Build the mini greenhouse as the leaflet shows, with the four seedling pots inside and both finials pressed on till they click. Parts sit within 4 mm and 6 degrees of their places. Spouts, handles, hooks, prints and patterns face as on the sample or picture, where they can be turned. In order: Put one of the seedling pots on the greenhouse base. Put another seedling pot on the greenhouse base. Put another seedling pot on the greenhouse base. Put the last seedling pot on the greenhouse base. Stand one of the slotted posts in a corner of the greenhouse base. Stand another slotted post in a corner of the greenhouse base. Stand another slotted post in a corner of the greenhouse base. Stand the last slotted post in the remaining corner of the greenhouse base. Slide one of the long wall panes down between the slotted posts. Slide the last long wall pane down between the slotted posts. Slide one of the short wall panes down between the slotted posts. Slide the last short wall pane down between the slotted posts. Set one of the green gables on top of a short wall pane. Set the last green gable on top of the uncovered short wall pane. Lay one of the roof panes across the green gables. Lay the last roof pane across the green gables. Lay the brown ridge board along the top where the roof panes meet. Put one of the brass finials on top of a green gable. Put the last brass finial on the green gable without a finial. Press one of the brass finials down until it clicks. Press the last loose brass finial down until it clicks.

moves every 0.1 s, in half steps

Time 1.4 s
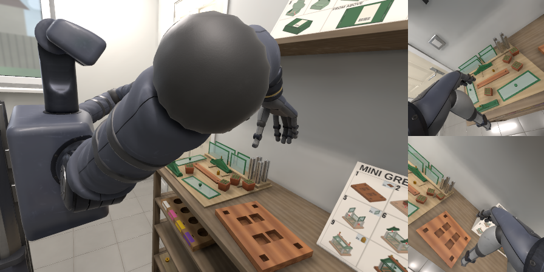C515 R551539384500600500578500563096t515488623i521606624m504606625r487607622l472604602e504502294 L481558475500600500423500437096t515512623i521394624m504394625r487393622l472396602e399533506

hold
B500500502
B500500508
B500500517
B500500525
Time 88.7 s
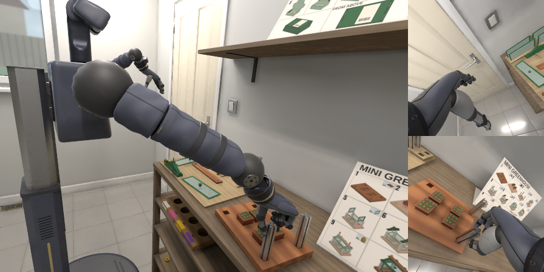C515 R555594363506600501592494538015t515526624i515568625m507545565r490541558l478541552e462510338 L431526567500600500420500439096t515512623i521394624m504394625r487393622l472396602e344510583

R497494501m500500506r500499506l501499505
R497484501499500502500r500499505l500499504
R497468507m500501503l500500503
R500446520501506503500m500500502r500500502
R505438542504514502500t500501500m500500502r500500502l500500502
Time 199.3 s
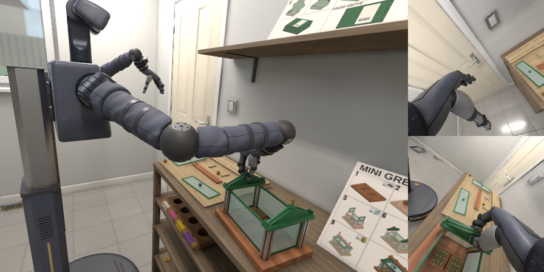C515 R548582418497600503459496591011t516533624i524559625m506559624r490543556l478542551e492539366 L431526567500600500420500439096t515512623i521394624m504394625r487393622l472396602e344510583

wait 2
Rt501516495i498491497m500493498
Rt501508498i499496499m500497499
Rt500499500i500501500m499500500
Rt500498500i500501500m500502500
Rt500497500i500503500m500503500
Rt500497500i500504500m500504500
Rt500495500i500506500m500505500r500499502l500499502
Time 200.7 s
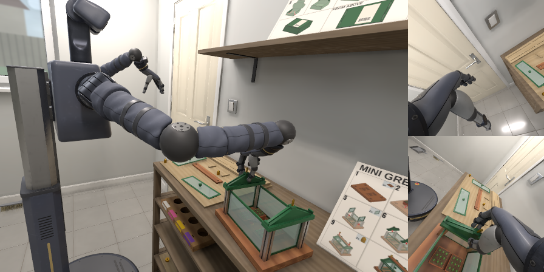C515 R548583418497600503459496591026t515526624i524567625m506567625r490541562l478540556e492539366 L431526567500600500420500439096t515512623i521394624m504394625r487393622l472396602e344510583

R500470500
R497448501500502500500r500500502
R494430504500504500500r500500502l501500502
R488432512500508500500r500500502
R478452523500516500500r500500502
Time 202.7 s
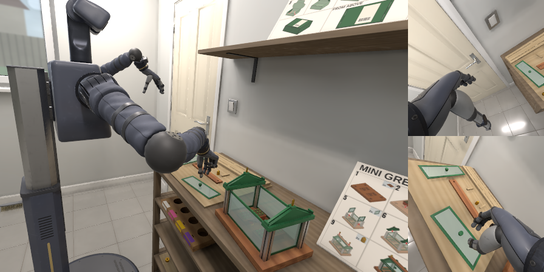C515 R511603460500600501554499584026t515526624i524567625m506567625r490540566l478539560e485543359 L431526567500600500420500439096t515512623i521394624m504394625r487393622l472396602e344510583

R481540522499516497500
R491526509500508500500
R499512502
R500502500
hold
hold
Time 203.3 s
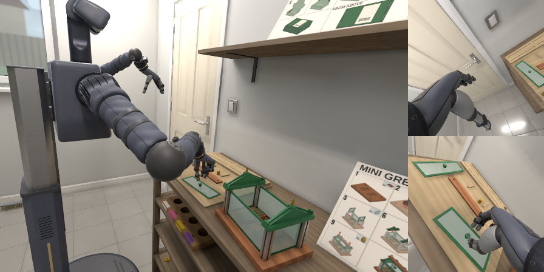C515 R510608462500600500558499581026t515526624i524567625m506567625r490540566l478539560e485550362 L431526567500600500420500439096t515512623i521394624m504394625r487393622l472396602e344510583

R500510500
R500526500498500499500
R498538499
R500538500
R500526500
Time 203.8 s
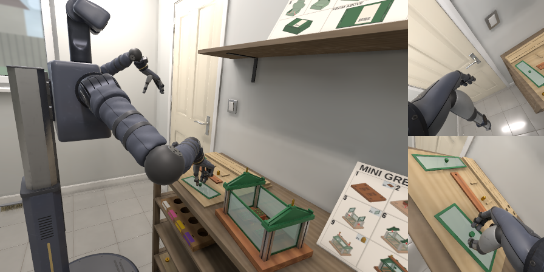C515 R509615462501600500558500581026t515526624i524567625m506567625r490540566l478539560e484554363 L431526567500600500420500439096t515512623i521394624m504394625r487393622l472396602e344510583

R500510500
hold
hold
Rt500505500i500495500m500496500
hold
Ri500495500m500496500
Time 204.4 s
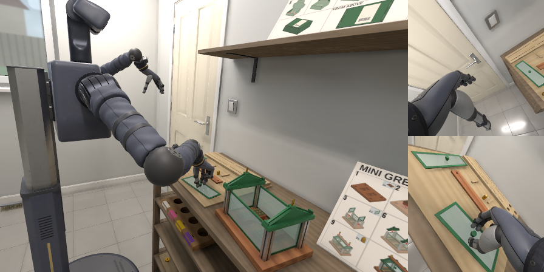C515 R510616462501600500558500581019t515530624i524564626m506564625r490540566l478539560e484554364 L431526567500600500420500439096t515512623i521394624m504394625r487393622l472396602e344510583

Rt500504500i500495500m500495500
Rt500504500i500495500
Ri500494500m500495500
Rt499504500i500494500m500495500
Rt499500500i500494500m500495500
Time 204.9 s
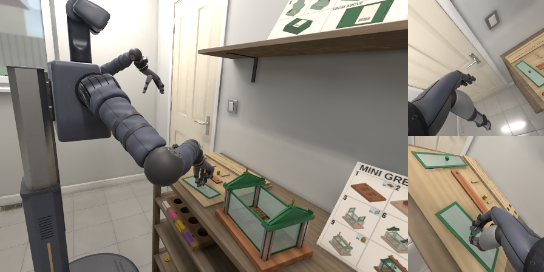C515 R510616462501600500558500581009t515534625i524557626m506558625r490540566l478539560e484554364 L431526567500600500420500439096t515512623i521394624m504394625r487393622l472396602e344510583

Rt500503499i499498499m500499499
Rt501509497i499497498m500498498r500500499l501501498
Rt502516495i498496497m500496497r500500497
Ri498494497m499494497l501500497
Ri498493497r500500497l501500497
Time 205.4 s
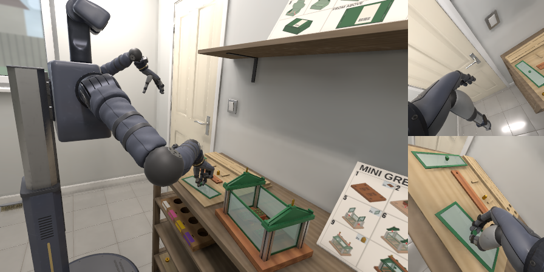C515 R510616462501600500558500581006t515536624i524556625m507558625r490541564l479540558e484554364 L431526567500600500420500439096t515512623i521394624m504394625r487393622l472396602e344510583

Rr500500497
Rr500500497l500500498
Rr500500497l500500498
hold
R500496500i499493498r500501497l500501498
R504480500
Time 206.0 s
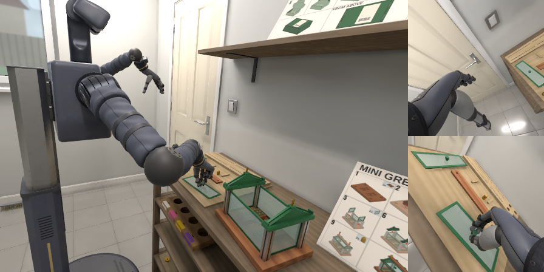C515 R510616462501600500558500581006t515536624i524556625m506558625r490540559l479540554e484554364 L431526567500600500420500439096t515512623i521394624m504394625r487393622l472396602e344510583

R513458501
R531438503498502504500t501513496r499501498l500501498
R551424503496504505500
R563420502496504505500
R568420500496504505500r500502499l500501499
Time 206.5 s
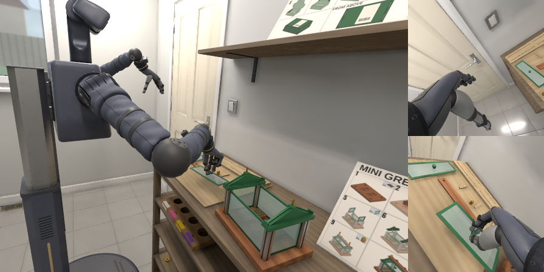C515 R520599463498600498560503580006t515536624i524556625m506558625r490542556l478541551e488548366 L431526567500600500420500439096t515512623i521394624m504394625r487393622l472396602e344510583

R570420492495506506500
R570422486497506507500
R571426475495506506500
R571430464494506508500
R572438454493508510500
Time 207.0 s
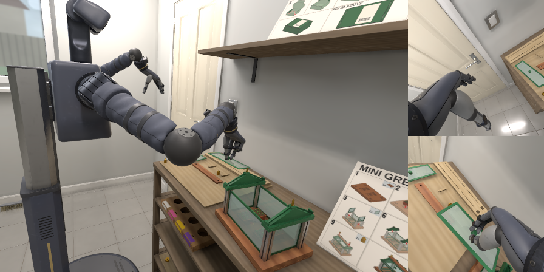C515 R539578457491599493564511576006t515536624i524555625m506558625r490543556l478542550e494543371 L431526567500600500420500439096t515512623i521394624m504394625r487393622l472396602e344510583

R570446442493508510500
R566454431493508510500
R562464423493510510500
R556474416492510512500
R550482409492508512500
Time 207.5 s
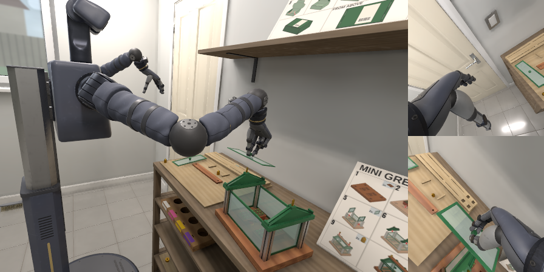C515 R557567438479597488568523569006t515536624i524555625m506558625r490543556l478542550e497537373 L431526567500600500420500439096t515512623i521394624m504394625r487393622l472396602e344510583

R546490404492508512500
R542498403492510512500
R538504403493510510500
R533510403493508510500
R528522409493506510500
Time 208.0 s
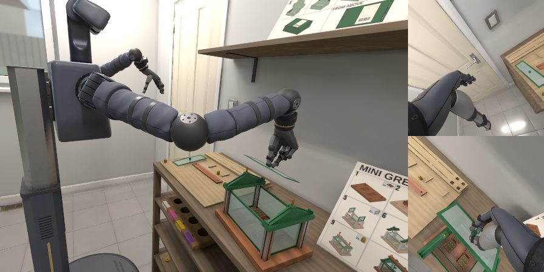C515 R567567411467593485570535562005t515536624i524555625m506558625r490543556l478542550e497534372 L431526567500600500420500439096t515512623i521394624m504394625r487393622l472396602e344510583

R523534425494506508500
R514540454496504505500
R507536479
R502520495
R500504500
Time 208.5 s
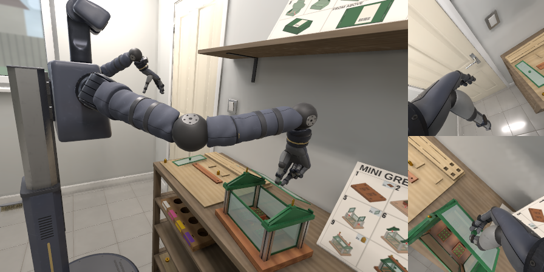C515 R571575399462591483570540559005t515536624i524555625m506558625r490543556l478542550e498535374 L431526567500600500420500439096t515512623i521394624m504394625r487393622l472396602e344510583

Re502492496
hold
hold
R500504500502500501500
R500508500503500503500
